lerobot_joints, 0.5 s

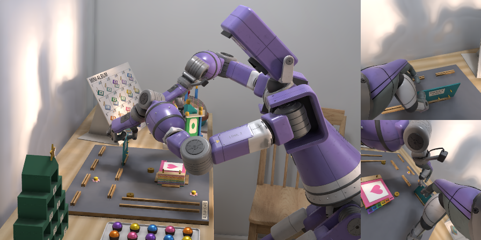R joints 135 54 -88 127 74 -71 52, 480 -104 174, 0 0 -100, 91 42 0, 96, tips 15 -13 123, 24 106 124, 7 106 125, -10 40 66. L joints 98 17 -55 88 42 -80 72, 637 -31 111, 0 -42 -91, -99 -13 6, 14, tips 17 -27 106, 17 -67 108, 7 -44 74, -10 -41 66. Torso joints 328. Base. Camera 365 1854 763, 4 -96 -28, -100 -5 6
{"right_j1.pos": 134.9, "right_j2.pos": 54.2, "right_j3.pos": -87.6, "right_j4.pos": 127.4, "right_j5.pos": 74.0, "right_j6.pos": -71.4, "right_j7.pos": 52.4, "right_grip.pos": 100, "right_thumb_x.pos": 14.7, "right_thumb_y.pos": -12.7, "right_thumb_z.pos": 122.8, "right_index_x.pos": 23.9, "right_index_y.pos": 105.9, "right_index_z.pos": 124.2, "right_middle_x.pos": 6.5, "right_middle_y.pos": 106.2, "right_middle_z.pos": 124.8, "right_ring_x.pos": -9.8, "right_ring_y.pos": 40.5, "right_ring_z.pos": 65.6, "left_j1.pos": 98.5, "left_j2.pos": 17.4, "left_j3.pos": -54.8, "left_j4.pos": 88.4, "left_j5.pos": 41.7, "left_j6.pos": -79.9, "left_j7.pos": 71.5, "left_grip.pos": 15, "left_thumb_x.pos": 17.2, "left_thumb_y.pos": -26.5, "left_thumb_z.pos": 106.1, "left_index_x.pos": 17.2, "left_index_y.pos": -67.0, "left_index_z.pos": 107.9, "left_middle_x.pos": 6.6, "left_middle_y.pos": -43.9, "left_middle_z.pos": 74.4, "left_ring_x.pos": -9.8, "left_ring_y.pos": -40.5, "left_ring_z.pos": 66.1, "t1.pos": 328.2, "forward.pos": 0.0, "left.pos": 0.0, "turn_left.pos": 0.0}

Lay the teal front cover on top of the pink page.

{"right_j1.pos": 134.9, "right_j2.pos": 54.2, "right_j3.pos": -87.6, "right_j4.pos": 127.4, "right_j5.pos": 74.0, "right_j6.pos": -71.4, "right_j7.pos": 52.4, "right_grip.pos": 100, "right_thumb_x.pos": 14.8, "right_thumb_y.pos": -12.8, "right_thumb_z.pos": 122.7, "right_index_x.pos": 24.2, "right_index_y.pos": 106.2, "right_index_z.pos": 124.4, "right_middle_x.pos": 6.5, "right_middle_y.pos": 106.3, "right_middle_z.pos": 124.8, "right_ring_x.pos": -9.9, "right_ring_y.pos": 40.8, "right_ring_z.pos": 65.2, "left_j1.pos": 95.6, "left_j2.pos": 17.9, "left_j3.pos": -55.7, "left_j4.pos": 89.0, "left_j5.pos": 39.2, "left_j6.pos": -77.5, "left_j7.pos": 71.9, "left_grip.pos": 9, "left_thumb_x.pos": 17.6, "left_thumb_y.pos": -29.3, "left_thumb_z.pos": 106.1, "left_index_x.pos": 18.0, "left_index_y.pos": -60.3, "left_index_z.pos": 106.8, "left_middle_x.pos": 6.6, "left_middle_y.pos": -44.0, "left_middle_z.pos": 74.1, "left_ring_x.pos": -9.8, "left_ring_y.pos": -40.5, "left_ring_z.pos": 66.2, "t1.pos": 328.2, "forward.pos": -0.1, "left.pos": 0.0, "turn_left.pos": 0.0}
